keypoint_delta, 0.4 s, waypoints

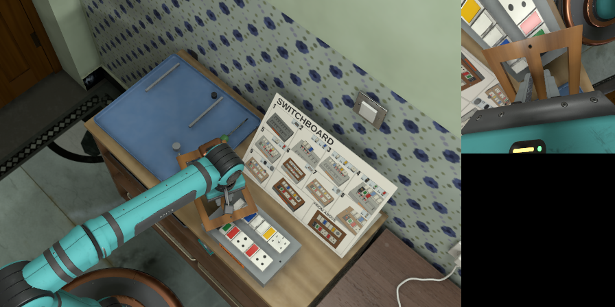R -18 1398 601, -1 100 1, -92 -1 -38, 24. Camera 1500, 0 88 47, 100 0 0

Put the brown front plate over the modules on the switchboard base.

R600502398476499495528500502
